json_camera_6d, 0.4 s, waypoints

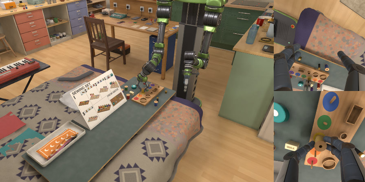R 52 -14 1768, 6 83 56, 97 9 -24, 20, tips 0 -18 144, 12 19 146, -12 19 146. L 381 -39 1586, 0 83 56, -25 54 -80, 100, tips 0 59 146, 12 -58 146, -12 -58 146. Base. Camera 1042, -1 -83 -56
{"right": {"position": [0.052, -0.014, 1.768], "rotation": [0.248, -0.551, 0.797, 0.967, 0.094, -0.236], "gripper": 0.020, "thumb": [0.000, -0.018, 0.144], "index": [0.012, 0.019, 0.146], "middle": [-0.012, 0.019, 0.146]}, "left": {"position": [0.381, -0.039, 1.586], "rotation": [0.969, 0.136, -0.208, -0.249, 0.541, -0.803], "gripper": 0.100, "thumb": [0.000, 0.059, 0.146], "index": [0.012, -0.058, 0.146], "middle": [-0.012, -0.058, 0.146]}, "base": [0.000, 0.000, 0.000]}

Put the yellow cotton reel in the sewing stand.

{"right": {"position": [0.052, -0.008, 1.773], "rotation": [0.248, -0.550, 0.798, 0.967, 0.094, -0.236], "gripper": 0.005, "thumb": [0.000, -0.005, 0.139], "index": [0.012, 0.006, 0.142], "middle": [-0.012, 0.007, 0.142]}, "left": {"position": [0.381, -0.039, 1.586], "rotation": [0.969, 0.136, -0.208, -0.249, 0.541, -0.803], "gripper": 0.100, "thumb": [0.000, 0.059, 0.146], "index": [0.012, -0.058, 0.147], "middle": [-0.012, -0.058, 0.147]}, "base": [0.000, 0.000, 0.000]}
